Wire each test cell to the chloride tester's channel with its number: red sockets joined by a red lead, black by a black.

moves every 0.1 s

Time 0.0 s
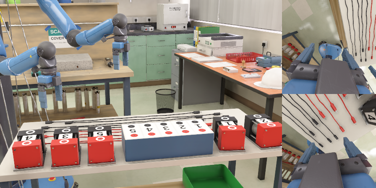C518 R399610567500600500462500407094e331575603 L470587641500600500462500407094e406553681

R500500500500500500460 L500500500500500500460
R501499500499499499460 L500499500499501498460
R502497499496496497460 L501499501497501494460
R503495498494492497500 L500499503497504491500
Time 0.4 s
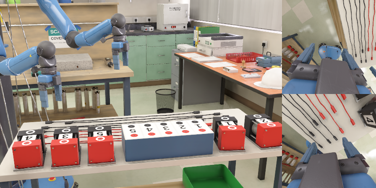C518 R400610566503600496466497406080e331575603 L471587641506600497461500408085e404555681

R503493498492489498460 L499499506500509490460
R503492498492486500460 L498498507503513491460
R503492497492485503469 L498498508505514492465
R503493497492486504500 L498499508507514493500
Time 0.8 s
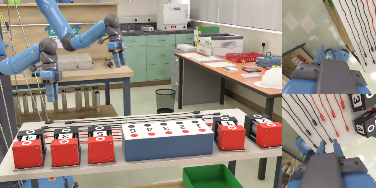C518 R401606565503599485487485402028e331575605 L470586644519598500444510418028e398560684

R503493497492486505500 L498500509509515495500
R503492497492485505500 L497499510510515496500
R503492497492485505500 L497499510510514497500
R503492498493486506500 L497498509511514497500
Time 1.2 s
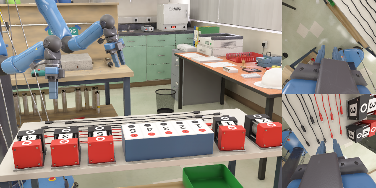C518 R402603564500596473511473404028e332575605 L469586649526596509428525435028e394563685

R503492498493486507500 L497498509511514498500
R503492497493486507500 L497498509511514498500
R503493497493487507500 L497498510512514499500
R503493498493487507500 L497498509512514499500
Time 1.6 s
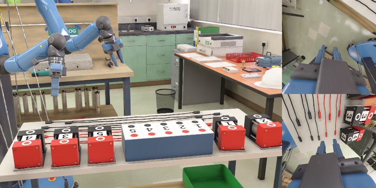C518 R404600562496593463534466412028e335575606 L468585653532593520417537458028e391564685

R503492498493486507500 L497498509512513499500
R503491497493486508500 L496498510513513500500
R503491497493487508500 L496498509513513501500
R504492498493487508500 L497498508512513501500
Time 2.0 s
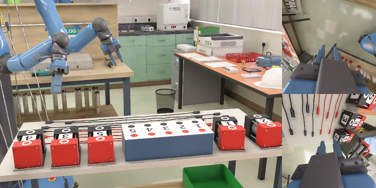C518 R405596561494588452555463425028e337574607 L466584657537588530411543483028e388565685

R504492498494487509500 L498498509512513501500
R503492498494487509500 L497498510513512501500
R503492497494487510500 L496498509513512502500
R503491497494487510500 L496498508513512503500
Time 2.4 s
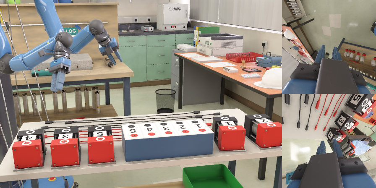C518 R407593560492582443574467442028e338574608 L465583661542582539409541509028e385567685

R503491498495487510500 L497498509513512503500
R503491498495488511500 L497498510513512504500
R504491498495488511500 L496498509513512504500
R504491498496487511500 L496498509513512505500
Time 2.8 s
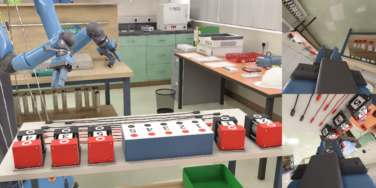C518 R408589559490576436589477460028e340573609 L464582665545576547411532534028e383568686

R504491498496487510500 L496497509513512505500
R504491498496487509500 L496497509513511505500
R505491498495487509500 L496498510513511506500
R505491498495486508500 L496498510512512506500
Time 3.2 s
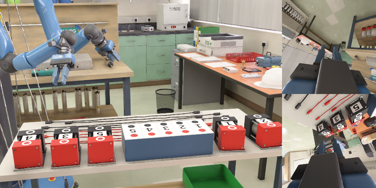C518 R411585558493570429597489480028e341573609 L462581669548570553417515554028e380570688

R505491498495485507500 L496498509511513506500
R504492499496486507500 L497498508510513504500
R504493499496488506500 L497498507508512503500
R504494499497491504500 L498498506505509502500
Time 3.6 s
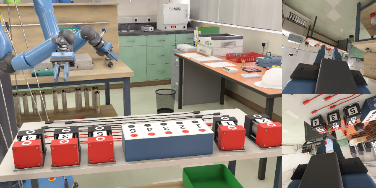C518 R413581558501565424600499501028e339574610 L461581673554566553429502570028e376572692

R503495499498494502500 L498499504504506501500
R502497500499497501500 L499499502502504500500
R501499500
hold
hold
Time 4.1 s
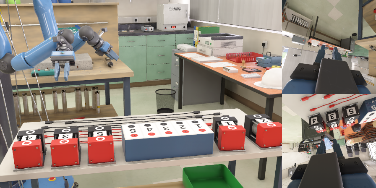C518 R413580557503565424600500505028e338574610 L461580673556564552432500574028e374573693

hold
B501501499
B503505495
B506511490
B509517484
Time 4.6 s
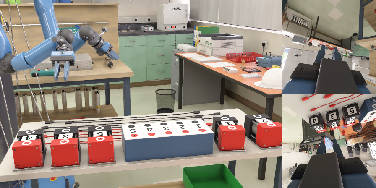C518 R413580557502565424600500503028e339574612 L462580672557564551433500574028e376573694

B512522480
B516527475
B519532471
B521536466
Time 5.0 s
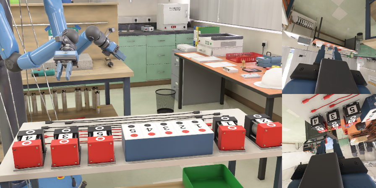C518 R415580558497565424600500495028e346574618 L473580670561564546439500579028e388573697

B523540462
B526544459
B528548456
B530550452
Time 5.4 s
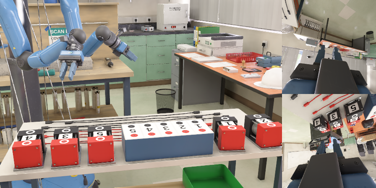C518 R418580560487565425599500483028e357574628 L489580663566564538449500586028e409573701

L502501501 B532553449
B534556447
B535558446
B536559444
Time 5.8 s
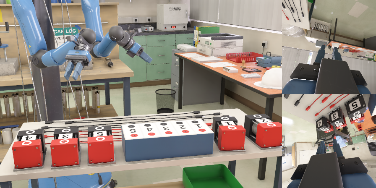C518 R423580561475565428594500467028e373574638 L510580651571564527464500593028e437573702

B537560442
B538560442
B538560442
B537561442
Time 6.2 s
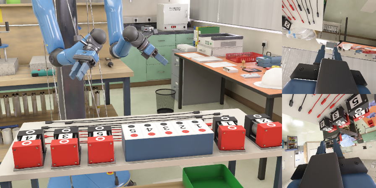C518 R428580561462565433587500451028e392574645 L529580634575565514482500598028e466573697

B536560443
B536558445
B535557446
B533555447
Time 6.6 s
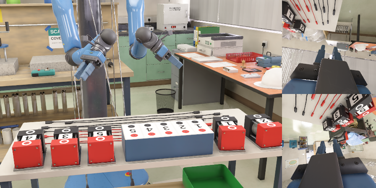C518 R432580560451565441577500436028e412574649 L545580614576565501499500600028e494573687

B531552450
B530550453
B528547456
B525543459
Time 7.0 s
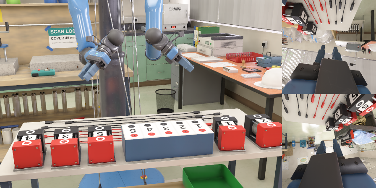C518 R436580559443565449567500426028e429574650 L556580596576565489514500599028e516573675

B522538464
B520534468
B518530472
B514526476
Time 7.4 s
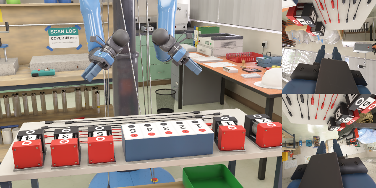C518 R438580557438565455559500419028e441574649 L561581582574565482524500597028e530573665

B511520481
B508515486
B506510491
hold
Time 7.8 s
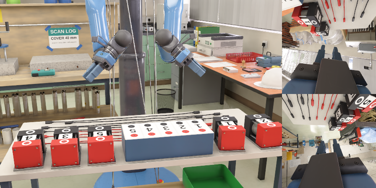C518 R440580557436565458555500416028e446574648 L564581575573565478528500596028e536573660

hold
hold
hold
hold
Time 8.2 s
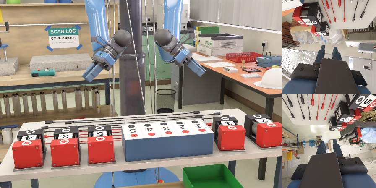C518 R439580557436565458555500416028e446574648 L563580576573564478528500596028e536573660

hold
hold
R500502500 L500503500
R499508500e500508500 L499508500e500508500
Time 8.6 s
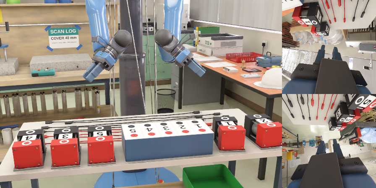C518 R440581557436565458555500416028e446574648 L564581575573565478528500596028e536573661

R499515501e500516500 L499514500e500516499
R500520501e500520500 L500519500e500520500
R500524500e499520501 L500524500e500521502
R500524499e499521501 L500525500e500521502
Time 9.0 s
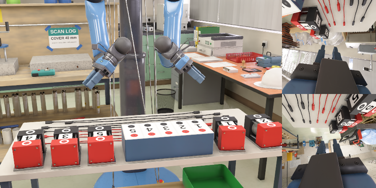C518 R439590557436565458555500416028e446582649 L563590575573564478528500596028e536581661

R500521500e500521500 L500521500e500521500
R500520501e500521500 L500520500e500521500
R500520501e500521500 L500520500e500521500
R500520500e500520500 L500519500e500521500
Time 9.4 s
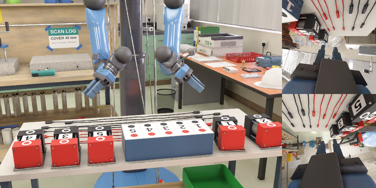C518 R439599557436565458555500416028e446591649 L563600575573564478528500596028e536591661

R500519500e500520499 L500519500e500520500
R500520500e500520500 L500520500e500520500
R500520500e500520500 L500520501e500520500
R500520500e500520500 L500519501e500520500
